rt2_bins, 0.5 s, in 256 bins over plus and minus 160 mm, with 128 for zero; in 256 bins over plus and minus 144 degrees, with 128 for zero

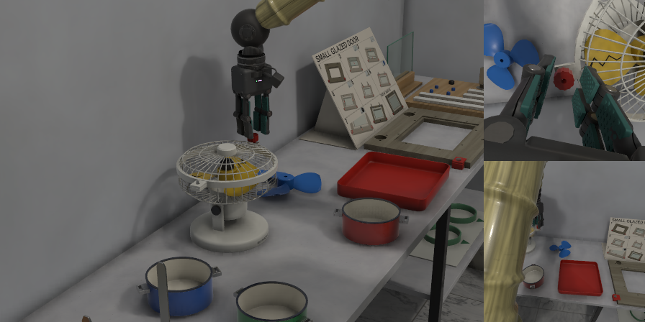R 820 -296 221, -1 0 -100, 60 80 -1, 33. Camera 294 1286 822, 31 -87 -38, -95 -32 -2

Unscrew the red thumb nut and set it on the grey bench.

0 128 128 127 128 128 73 179
